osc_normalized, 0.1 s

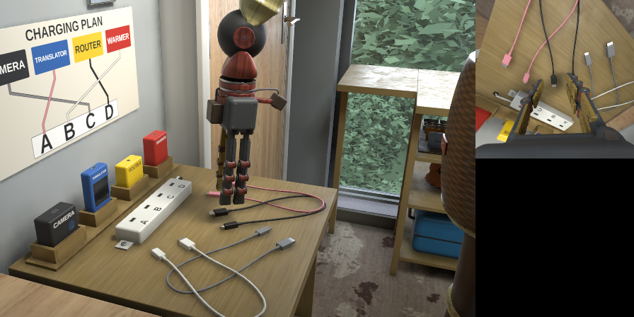R 606 264 58, 7 6 -100, -57 82 1, 51. Base. Camera 377 1036 457, 24 -89 -39, -96 -26 1

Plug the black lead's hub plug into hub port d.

[0.002, 0.004, -0.009, 0.000, 0.000, 0.000, 0.23, 0.000, 0.000, 0.000]
